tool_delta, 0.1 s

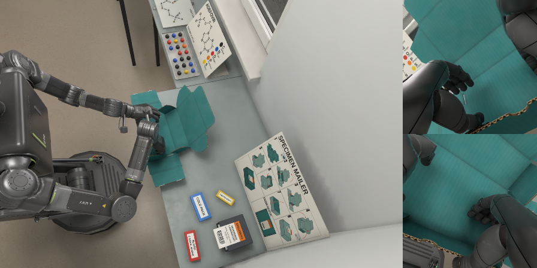R -131 1162 462, -51 85 -10, 83 52 18, 73, tips 14 2 124, 21 89 125, 4 91 125, -12 91 122, -27 91 108. L -136 1148 586, 17 98 6, -94 18 -30, 48, tips 15 -18 125, 21 -81 125, 4 -81 125, -12 -82 122, -28 -84 109. Base. Camera 1200, 9 90 42, 99 -10 0

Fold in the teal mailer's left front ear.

R498503509503499501497t502509501i501510499m500499500r500500500l499501499 L502505503499500500507t502507500i500500500m500500500r500500500l500500500 B500500500
